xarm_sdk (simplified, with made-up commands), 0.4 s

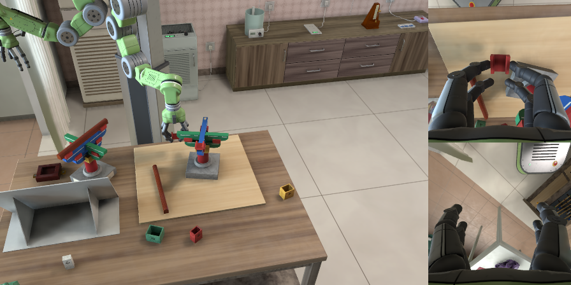R 299 -437 1016, 0 0 -100, 0 100 0, 126, tips 18 -74 147, 18 74 147, -18 74 147, -18 -74 147. L 159 466 902, 0 0 -100, -71 71 0, 28, tips 18 22 147, 18 -22 147, -18 -18 146, -18 18 146. Base. Camera 1084 1368 1937, -61 -46 -64, -60 80 0
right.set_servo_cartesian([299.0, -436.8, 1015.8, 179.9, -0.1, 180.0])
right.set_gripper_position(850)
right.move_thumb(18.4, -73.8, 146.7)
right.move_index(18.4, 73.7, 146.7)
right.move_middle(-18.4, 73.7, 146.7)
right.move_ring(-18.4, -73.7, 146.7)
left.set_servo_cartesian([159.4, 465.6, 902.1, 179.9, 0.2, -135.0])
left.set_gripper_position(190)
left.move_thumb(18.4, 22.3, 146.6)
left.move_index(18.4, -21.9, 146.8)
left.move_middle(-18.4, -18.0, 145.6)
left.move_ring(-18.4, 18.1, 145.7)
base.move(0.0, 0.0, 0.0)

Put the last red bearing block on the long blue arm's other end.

right.set_servo_cartesian([299.1, -436.5, 1015.9, 180.0, -0.1, 180.0])
right.move_index(18.4, 73.6, 146.7)
right.move_middle(-18.4, 73.6, 146.7)
left.set_servo_cartesian([122.9, 515.7, 979.5, 180.0, -0.1, -141.6])
left.set_gripper_position(86)
left.move_thumb(18.4, 16.6, 145.1)
left.move_index(18.4, -14.7, 144.5)
left.move_middle(-18.4, -15.6, 144.8)
left.move_ring(-18.4, 16.8, 145.2)
